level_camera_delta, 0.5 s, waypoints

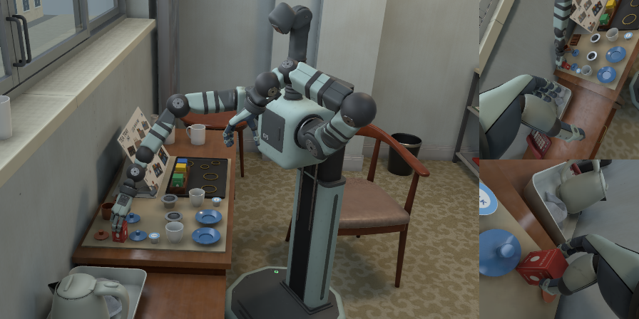R -395 990 1517, -26 96 5, -17 1 -98, 42, tips 13 12 105, 20 66 106, 6 66 106, -8 34 56. L 38 570 1351, 16 98 -6, 92 -17 -35, 70, tips 13 2 105, 17 -81 105, 3 -81 105, -11 -81 102. Base. Camera 1678, 2 42 91, 100 -4 0

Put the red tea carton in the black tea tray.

R507462522500509500482t501510499i499495500m500494499r500500495 L500500500500500500501t500501500i500500500m500500500r500500500 B500500500
